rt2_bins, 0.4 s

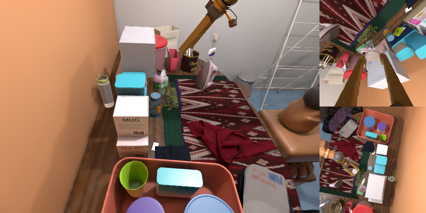R 807 -173 431, 37 -33 -87, 66 75 0, 61. Camera 1007 574 735, -8 -71 -70, -100 5 6

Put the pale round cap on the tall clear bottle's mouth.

0 183 127 180 129 128 133 159
